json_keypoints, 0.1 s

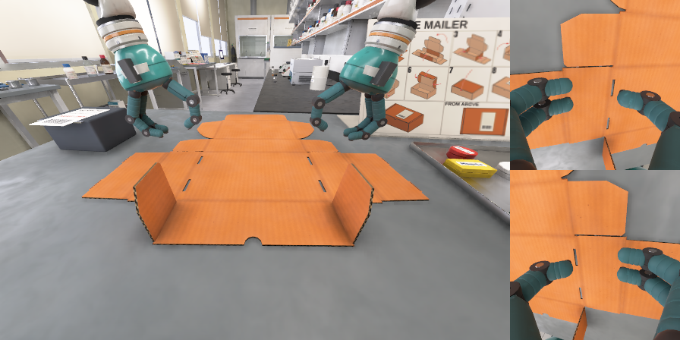R 530 -166 52, 1 26 -97, -1 -97 -26, 45, tips 0 -32 129, 12 31 131, -12 31 131. L 535 163 56, 1 -25 -97, -2 -97 25, 45, tips 0 32 130, 12 -30 130, -12 -31 130. Base. Head 0 34. Camera 196 0 191, 83 0 -57, 0 -100 0
{"right": {"points": [528.7, -197.1, 168.2, 529.8, -134.5, 60.7, 529.2, -197.5, 43.8], "thumb": [0.0, -31.5, 129.3], "index": [11.5, 30.8, 131.1], "middle": [-11.5, 30.9, 130.6]}, "left": {"points": [534.6, 192.9, 171.8, 534.8, 131.4, 63.7, 536.0, 194.6, 47.4], "thumb": [0.0, 31.9, 129.8], "index": [11.5, -30.4, 130.5], "middle": [-11.5, -30.5, 130.4]}, "base": [0.0, 0.0, 0.000], "head": [-0.001, 0.600]}

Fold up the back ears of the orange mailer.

{"right": {"points": [558.7, -203.6, 147.7, 559.7, -147.7, 36.6, 559.2, -211.6, 23.6], "thumb": [0.0, -32.3, 129.7], "index": [11.5, 31.1, 131.2], "middle": [-11.5, 31.2, 130.5]}, "left": {"points": [565.4, 199.3, 152.2, 567.1, 144.3, 40.7, 567.9, 208.8, 28.2], "thumb": [0.0, 32.2, 129.7], "index": [11.5, -30.6, 130.6], "middle": [-11.5, -30.2, 130.3]}, "head": [0.001, 0.599]}
